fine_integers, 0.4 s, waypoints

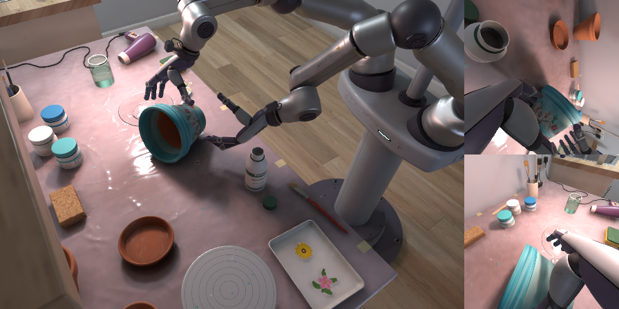R 756 -171 148, 21 50 -84, 46 -81 -36, 106, tips 16 -40 116, 32 144 114, 6 146 115, -21 146 111. L 654 -71 145, 63 -78 4, -44 -31 84, 106, tips 17 12 136, 28 -115 137, 5 -116 138, -18 -116 134. Camera 887 596 779, -26 -62 -74, -92 39 0
75603,-17132,14806,-25808,-5697,-4433,10560,1626,-4021,11573,3186,14443,11442,550,14558,11464,-2081,14567,11127,65423,-7057,14453,16153,838,9836,10560,1661,1213,13574,2840,-11491,13726,550,-11559,13783,-1764,-11602,13378

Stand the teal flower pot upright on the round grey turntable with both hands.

75604,-17133,14806,-25800,-5699,-4428,10560,1583,-4119,11552,3228,14496,11464,550,14560,11508,-2115,14576,11119,66524,-5885,10075,15234,3497,10899,10560,1651,1207,13575,2840,-11490,13726,550,-11557,13784,-1764,-11601,13378
